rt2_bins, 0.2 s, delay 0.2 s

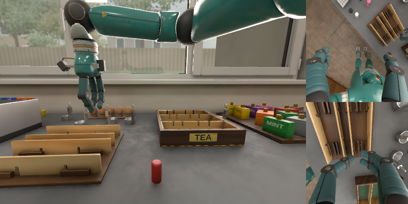R 536 -187 139, 6 -7 -100, 72 -69 9, 13, tips 0 -15 146, 12 15 146, -12 14 146. L 486 145 415, 0 0 -100, 0 -100 0, 126, tips 0 75 145, 12 -74 147, -12 -74 147. Base. Head -46 9. Camera 165 -67 206, 69 -71 -16, -72 -70 0

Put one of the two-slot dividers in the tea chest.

0 136 154 121 129 128 129 229 128 128 128 128 128 128 128 128 128 128 128 128 128 128 128 0 128 128 128 128 128 128 128 128 128 128 128 128 128 128
